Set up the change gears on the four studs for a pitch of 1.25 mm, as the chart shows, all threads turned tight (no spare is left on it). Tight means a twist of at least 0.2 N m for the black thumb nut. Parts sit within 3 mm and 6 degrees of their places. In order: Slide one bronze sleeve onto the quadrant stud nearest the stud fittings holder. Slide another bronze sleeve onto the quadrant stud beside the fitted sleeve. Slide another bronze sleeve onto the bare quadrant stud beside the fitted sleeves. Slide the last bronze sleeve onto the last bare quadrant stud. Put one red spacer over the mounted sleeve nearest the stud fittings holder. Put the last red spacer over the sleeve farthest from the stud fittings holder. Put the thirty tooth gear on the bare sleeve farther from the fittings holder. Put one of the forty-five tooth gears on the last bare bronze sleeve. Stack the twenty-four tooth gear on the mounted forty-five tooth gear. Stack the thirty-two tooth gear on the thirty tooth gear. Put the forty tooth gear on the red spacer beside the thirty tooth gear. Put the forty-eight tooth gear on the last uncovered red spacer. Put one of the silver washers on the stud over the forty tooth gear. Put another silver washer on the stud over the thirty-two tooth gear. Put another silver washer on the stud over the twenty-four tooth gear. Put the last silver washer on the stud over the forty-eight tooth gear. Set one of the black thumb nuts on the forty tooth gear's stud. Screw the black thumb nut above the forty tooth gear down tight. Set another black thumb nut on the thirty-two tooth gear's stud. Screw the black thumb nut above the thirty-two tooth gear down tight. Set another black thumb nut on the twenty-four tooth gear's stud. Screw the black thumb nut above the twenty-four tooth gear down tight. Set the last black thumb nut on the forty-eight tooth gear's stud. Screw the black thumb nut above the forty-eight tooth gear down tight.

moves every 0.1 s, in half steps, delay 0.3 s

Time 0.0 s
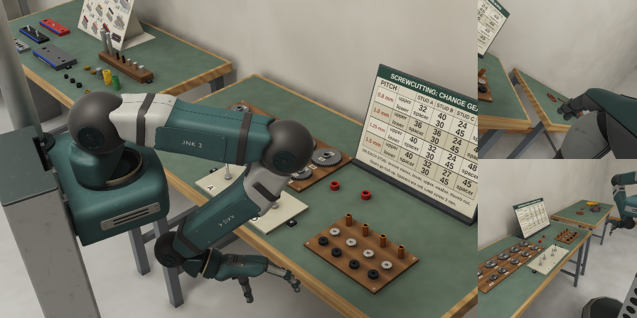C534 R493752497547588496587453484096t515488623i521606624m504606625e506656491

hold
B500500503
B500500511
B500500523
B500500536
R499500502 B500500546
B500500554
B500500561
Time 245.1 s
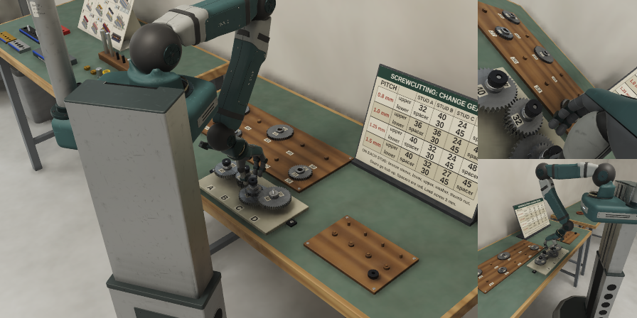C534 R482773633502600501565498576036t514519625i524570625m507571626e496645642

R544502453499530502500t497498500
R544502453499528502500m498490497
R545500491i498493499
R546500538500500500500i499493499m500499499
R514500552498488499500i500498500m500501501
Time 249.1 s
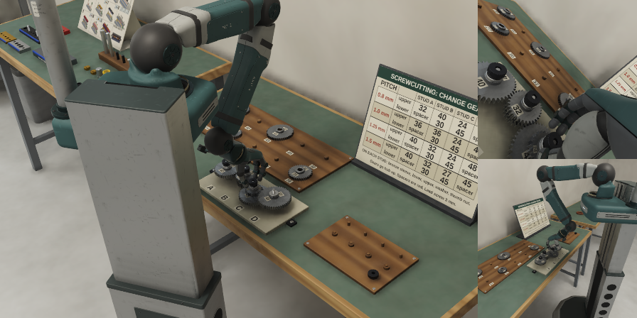C534 R483773627502600502570498571031t516525624i524570625m506570625e499648639

R501500498
hold
R502502501
R502500501
hold
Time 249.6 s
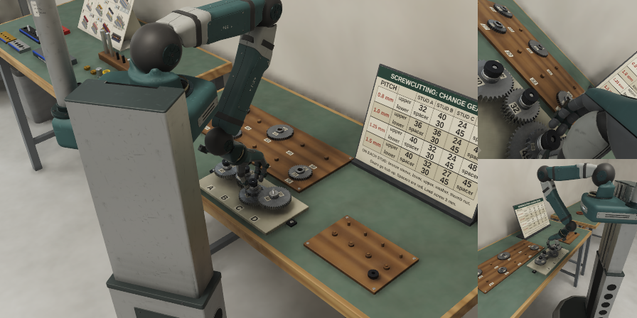C534 R483773627502600502571498571032t515523624i524570625m506570625e500648638

hold
hold
R488502510500494500500
R475502519499488502500
R462500510500486500500
R461500494500488500500
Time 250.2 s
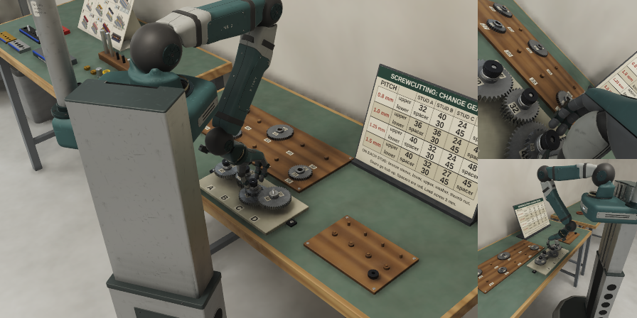C534 R484773627502600501571498571032t515523624i524570625m506570625e500648638

R494500477500504500500
R532500467500522500500
R546500453500530500500m499495499
R544500453499528502500m499491498
R545500491i498493499m500495499
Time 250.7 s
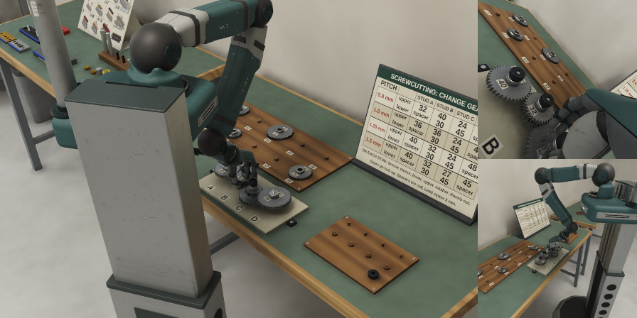C534 R477774627502600501565498576035t515523624i524570625m507575626e495650642

R545500540500500500500i499493499m500499500
R514500552501488498500i500498500m500501500
R478500540500482500500
R466500537500480500500i500501500
R464500536500480500500t510505500i500501500
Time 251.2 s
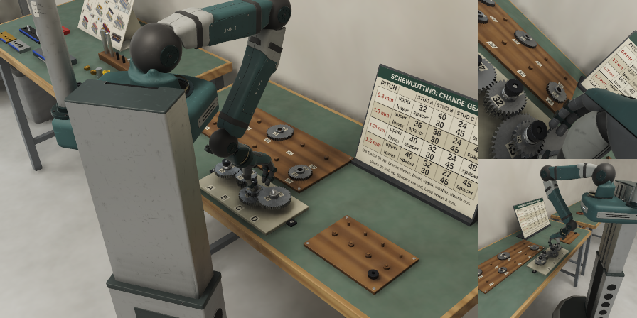C534 R489774625501600502577498564032t515523624i524570625m506569625e505646633

R454500508501484498500t511511500
R448500470t507512499
R483500454502508501500t501503500
R527500455500522500500t498499500
R544500453500528500500
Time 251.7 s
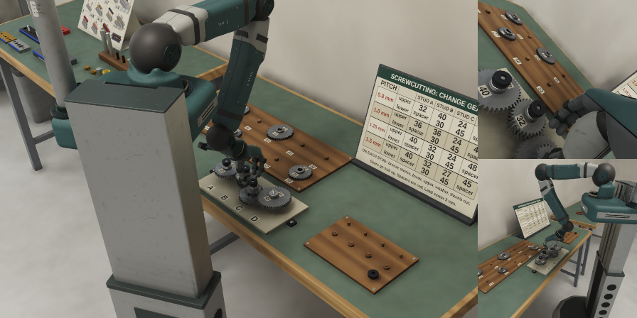C534 R480774632502600501564498577034t516521624i524570625m506570625e495647643

R543500454499528502500m499491498
R545500491i498493499
R546500538500500500500i499494499m500499500
R514500552500488500500i500498500
R478500540500482500500i500500501
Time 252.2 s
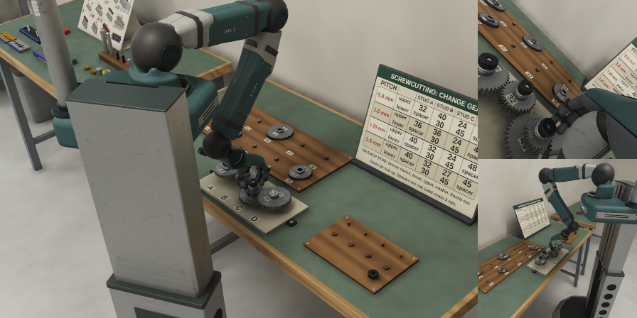C534 R485774621501600501576498565034t516524624i525575626m507571625e504651633

R464498536500478500500i500501500
R463500535500480500500t511504501
R452500507501484498500t514510501
R447500471t511513499
R483500454502508501500t502504499
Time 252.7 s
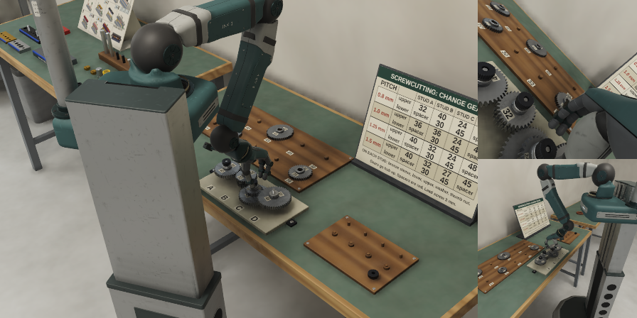C534 R485774630501600501569499572040t504515624i524570626m507570625e499645639

R527500455502522501500t498500500
R544500453499530502500t497498500
R544502453499528502500m498491498
R546500492t499499500i498493499m499494499
R546500538500500500500i499493499m500499500
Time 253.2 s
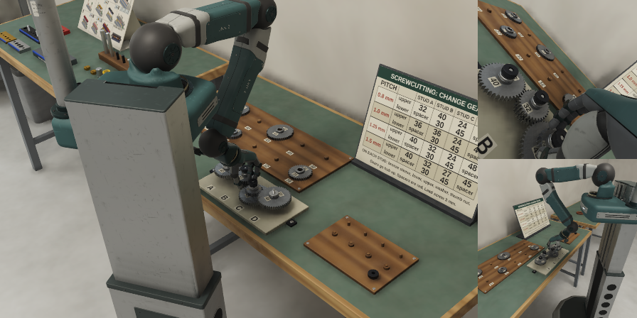C534 R480773626502600502569497572034t518525624i524570625m508578627e498651640

R514500552500488500500i500498500
R478500540498482499500i500500501
R464498536500478500500m500501500
R464500536500480500500t512502501i500501500
R467500517t517507501
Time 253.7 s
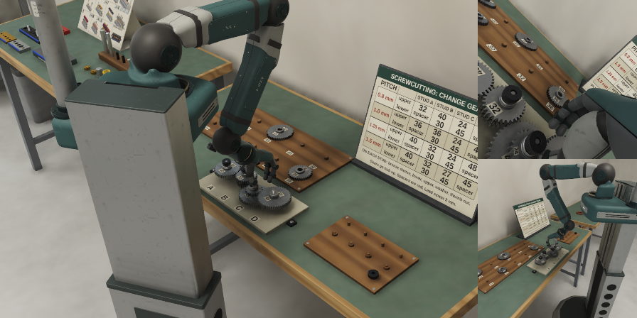C534 R489774627501600501575498566032t512522624i524569625m506569625e503646635

R473500491502498501500t516513500
R485500481500500500500t505506499
Rt499501500
Rt496499500
R496500503500500500500
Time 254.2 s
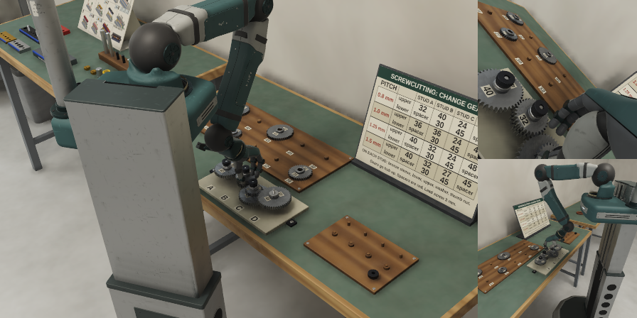C534 R480774632501600501565498576033t517523624i524570625m507570625e495647643

R501500498500502500500
R517500484500510500500
R527500473498514499500t499497500i500502500m500502500
R519500480495500493500
R504500496490480488500
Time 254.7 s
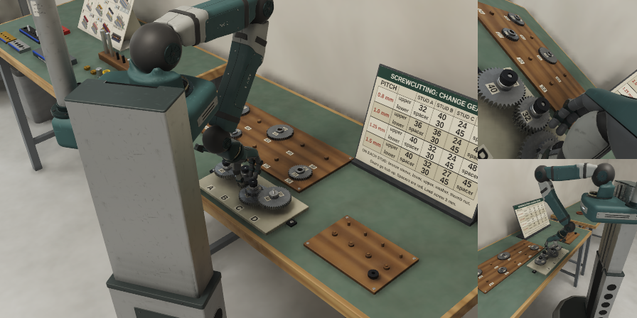C534 R480774631501600501565498576032t516524624i524570625m507570625e495648643

R496500503487472485500
R496500503488470483500
R496500500489468481500
R496500500489468481500
R496500500490470479500
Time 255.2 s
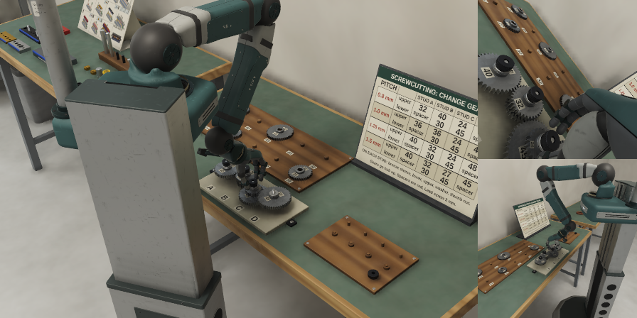C534 R483774627509600496560498580036t515521624i524572625m507572625e499648639

R496502500493470479500
R496502500493472479500
R496502500493472479500
R496500500495474478500
R496500498497478479500
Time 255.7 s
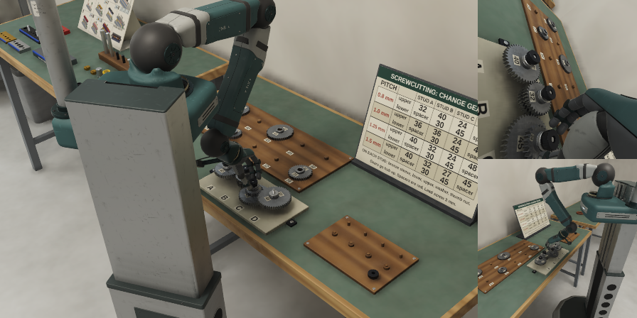C534 R483774627530595492533498594036t515521624i524572625m507572625e496651642

R498500499500486487500
R498502499500496496500
hold
Rt500505500i500495500m500496500
hold
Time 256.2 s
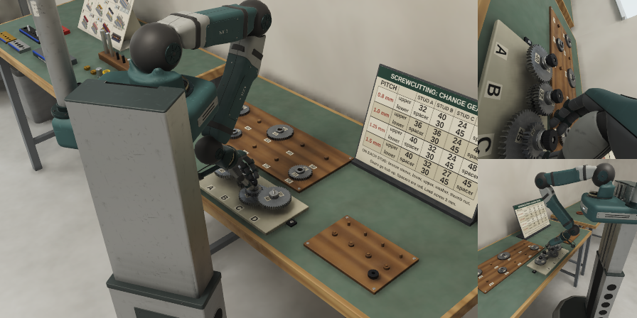C534 R483773627548588496512498599036t515521624i524572625m507572625e493657643

Rt500505500m500496500
Rt500504500i500495500m500496500
Rt500504500m500496500
Ri500495500m500496500
Rt500499500i500501500m500495500
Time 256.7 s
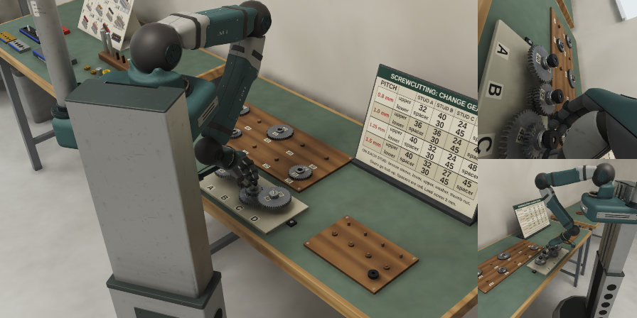C534 R483774627548588496512498599028t515526624i524568625m507568625e493657643

Rt500501500i500499500m499500500
R500500500t501515496i499492498m499494498
Rt503528490i498485496m499489495
R500500500499502502500i498486495m500488494
R502498501501508507500t503527490i497486495m500488494
R504496502502516514500t504528489i497485495m500487494
R504496502505520518500t505532487i497484495m499486494
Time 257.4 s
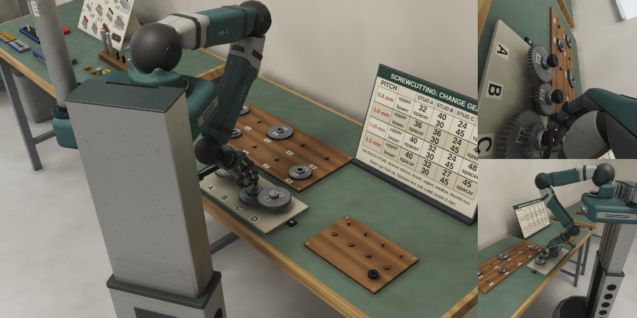C534 R483774627548588496512498599020t515529624i524564626m506564625e493657643

R504498500505522518500t506536484i497482494m499484493
R504498500505524518500t507537483i497482493
R504498500505524518500
R504496500506524519500
R504496500507526517500
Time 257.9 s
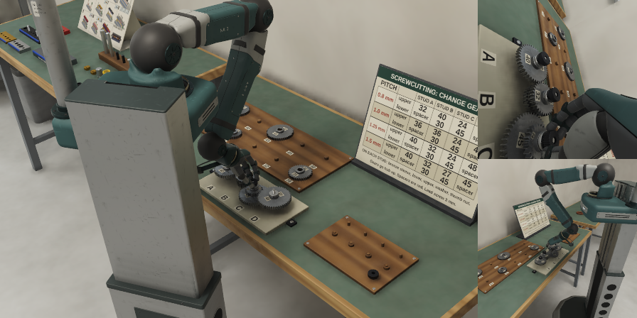C534 R483774627535593493526498596018t513529624i524563625m506563624e494653643

R504498500507528517500t510537483
R504496500510528516500
R505496498510528516500t513537483
R505498498510528516500
R505498498513530515500
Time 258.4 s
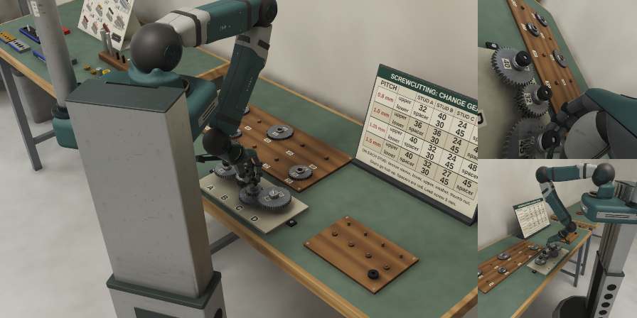C534 R483774627517598493548498587017t509530624i525562625m506562624e497649641

R505498498513530513500t516537483i496483493
R505498498513530513500
R504498497513530513500
R504500496514528512500
R504500496514528512500t516537482
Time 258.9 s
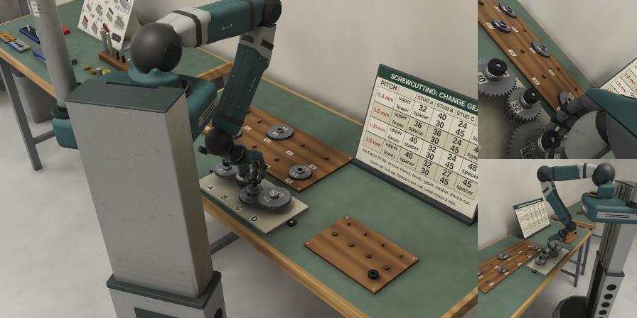C534 R483774627502600501570498571016t508531623i525561625m506562624e500648638

R504500497517528511500
R504500497518528509500
R504500496518526509500
R502500496518526509500
R502500496519524507500
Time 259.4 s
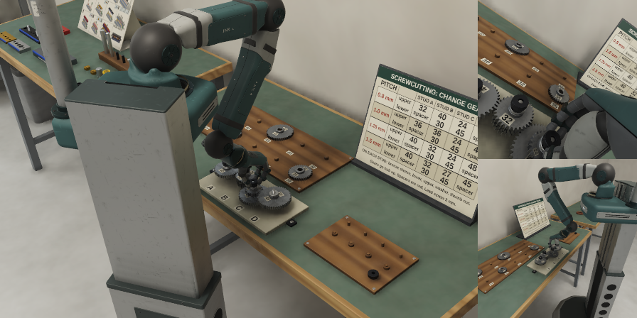C534 R483773627493598516586498551017t511530624i524561625m506562624e502651636

R503502495517522506500t517537482m499483493
R504502497512514504500
Ri496481492
Rt517536482i496479491m501485493
hold
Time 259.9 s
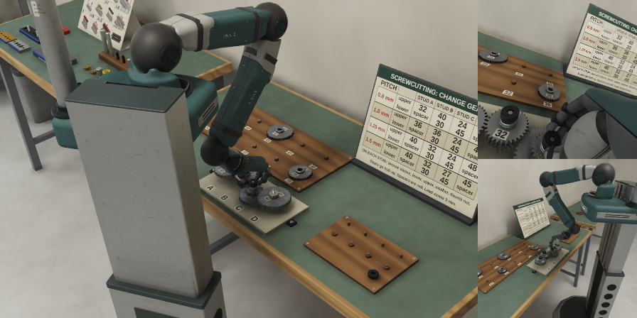C534 R483773627492594533595498530017t510531623i524562625m506563624e503656634

Rt513528489i498484494m500490495
Rt505510498i499494499m499496499
Rt500499500i500501500m499501500
Rt500497500i500503500m499503500
Rt501496500i500505500m500504500
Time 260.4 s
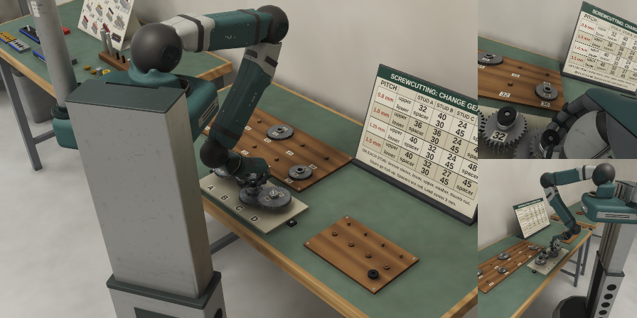C534 R484774626492593535596498528017t512531624i523564626m506561624e503657633

Rt504491500i500509500m501511501
R500500500t505491500i500506500
Rt504494500m501505500
Rt502499500m501501500
Rt501502500
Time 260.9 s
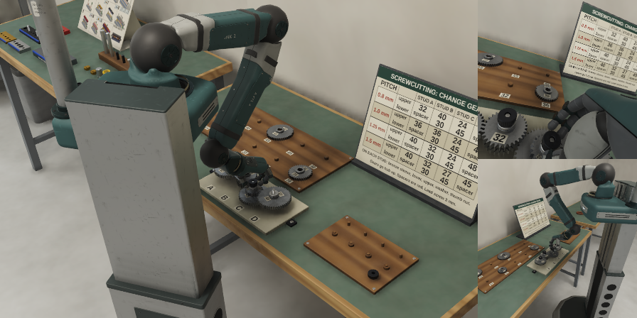C534 R484774627492593535596498528029t511525624i523569626m505567625e503657633

R500498500
R499492502492492498500
R501484503487482496500
R500478504481476493500
R501478503479474492500t500498500i500502499m500502500
R508484493479476489500
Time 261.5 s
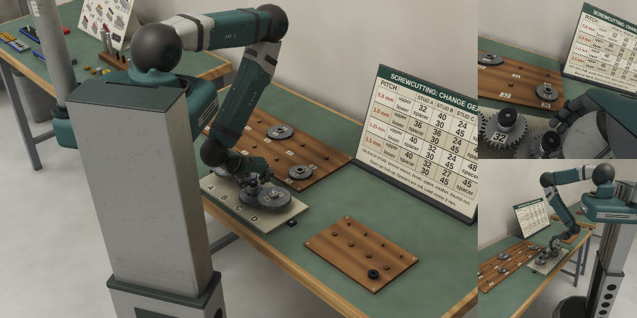C534 R484773627492594533595498530037t515521624i523572626m506573625e503656634

R518490482478478487500
R525494472478480487500i500501500
R531498464478486487500
R542502452487504491500
R553504439494524495500
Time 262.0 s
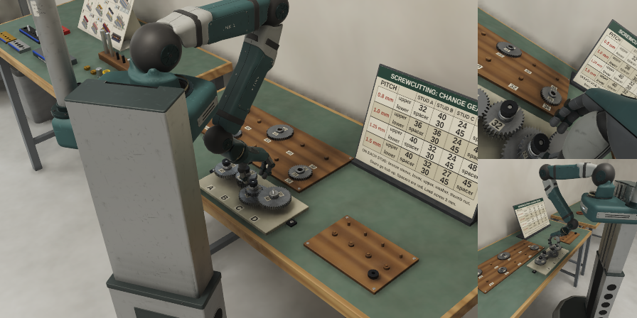C534 R486768624495599513586498551040t515520624i523574625m506574625e505645633

R558504433498534499500
R559506431500536500500
R560506429500536500500
R564508425498536499500
R567508419498536499500
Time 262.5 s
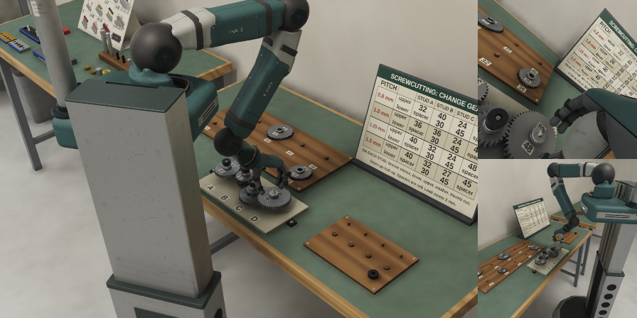C534 R498769610502600501590498543040t515519624i523575625m506575625e517643615

R568508418500536500500
R569508416500534500500
R570510414498530499500
R571510415498528499500
R569508416500526500500
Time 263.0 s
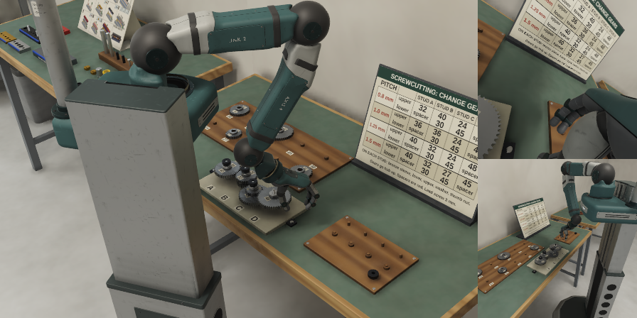C534 R515771590502600501599498510040t515519624i523575625m506575625e525640587

R569508416500524500500
R569508416498520499500
R569508416498518499500
R569510416500518500500
R565516418500516500500
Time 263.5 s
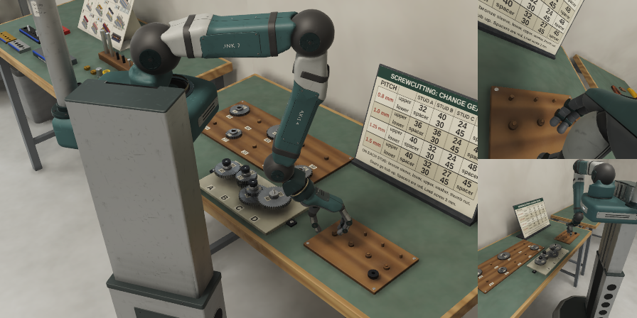C534 R534774567502600500599498484040t515519624i523575625m506575625e524636565

R560522425500514500500
R545522442498510499500
R529516461498506499500
R514508480
hold
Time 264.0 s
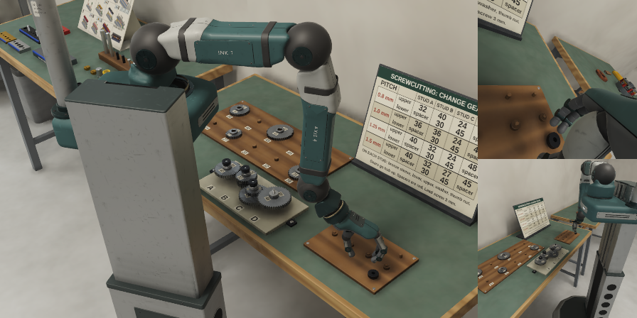C534 R552778545502600500595499468040t515519624i523575625m506575625e521638551

hold
hold
hold
hold
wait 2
R498512499
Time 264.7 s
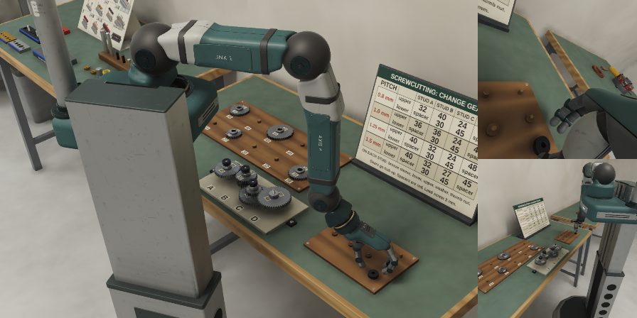C534 R556780540502600499594498466040t515519624i523575625m506575625e520640549

R498526499
R500530500
R499528502
R500516500
hold
hold
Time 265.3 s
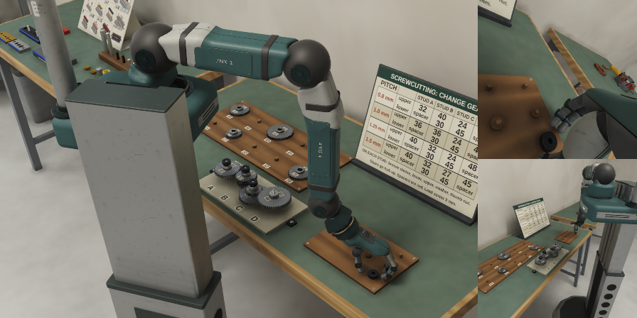C534 R556786540502600499594498466040t515519624i523575625m506575625e520645549

Rt500504500i500496500m500495500
hold
Ri500496500
Rt500503500i500496500m500495500
hold
Rt500503500i500496500m500496500
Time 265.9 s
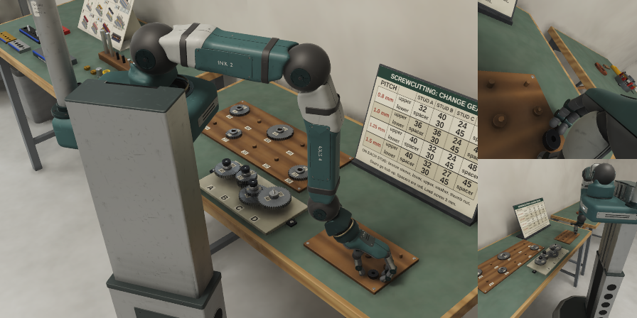C534 R556787540502600499594498466035t515522624i523572625m506571625e520647549

Ri500496500m500495500
Rt500503500
Rt500503500i500496500m500495500
Rt500498500i500496500m501500500
Rm500501500
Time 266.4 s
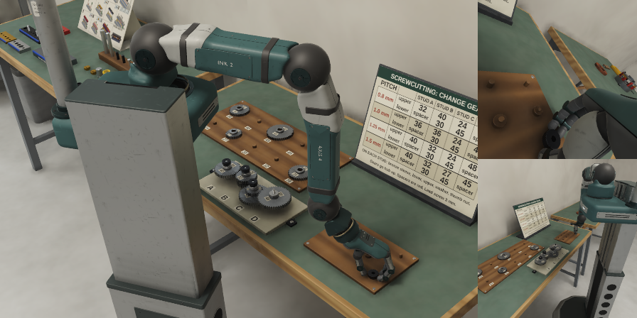C534 R556787540502600499594498466026t515525624i523566625m506565625e520647549

Rt500505499i500500499m500498499
Rt501514497i500498499m500494498
Rt501512498i499497499m500494498
Rt500508499
Rt500509498i499494498m499494497
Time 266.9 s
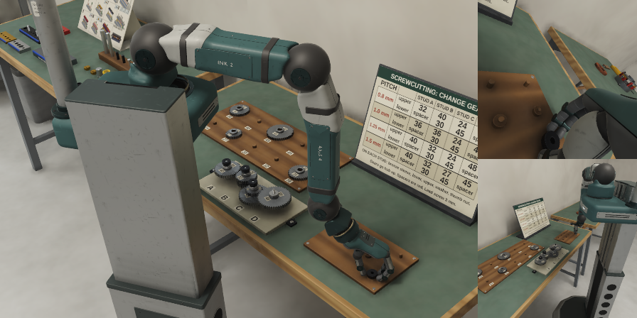C534 R556787540502600499594498466024t515524624i524563625m506563625e520647549

Rt500511497i499493498m499493497
Rt500512497
Rt500513497m500493498
R500498500
R500486500
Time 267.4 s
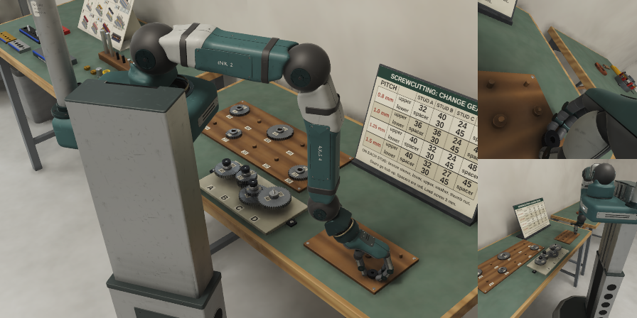C534 R556787540502600499594498466020t516527624i523563625m506561625e520647549

R498472504
R481462524500496500500
R463462547500492500500
R450470564500488500500t500514496i499493498
R442480576500486500500t500516496i499492498m500492497
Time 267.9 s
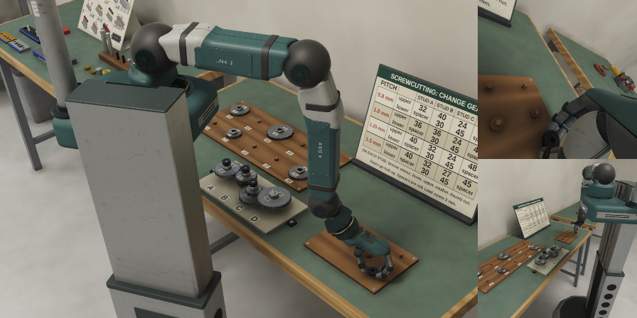C534 R555784540502600499594498466020t516527624i523563625m506561625e520644549

R439484582502484501500t501518494i499491497m500491496
R438484581502482501500
R438484581500480500500
R438484583500478500500t501518495
R438486583502478501500
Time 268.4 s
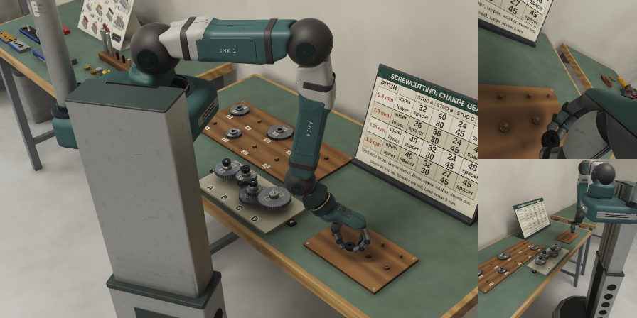C534 R542776557502600499597498477019t515528624i524562625m507561625e523637558

R439486582502476501500
R438484583500474500500
R438484583500470500500
R438486583502470501500
R437486582502468501500
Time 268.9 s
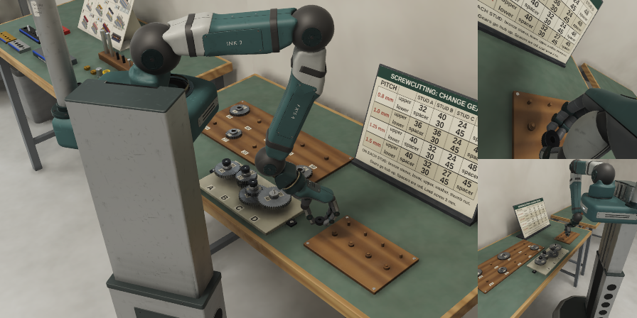C534 R526772579502600500600498497019t515528624i524562625m507561625e525637575

R438486581500466500500
R441486578500464500500
R442488576502466501500
R447492570502468501500
R463508548500476500500
